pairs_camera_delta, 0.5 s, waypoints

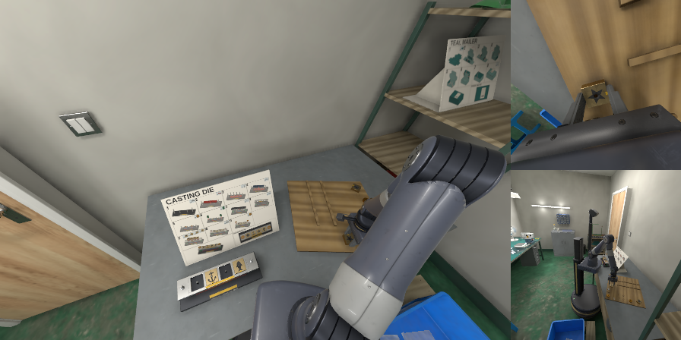R 412 298 741, 1 71 70, 1 -70 71, 42. Base. Head 9 45. Camera 765, 0 -71 -71

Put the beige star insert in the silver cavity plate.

position x=-7 y=-16 z=-16 rotation rx=+0.0 ry=+0.3 rz=+0.4 grip=-10 | base forward=+0 left=+0 turn_left=+0.0
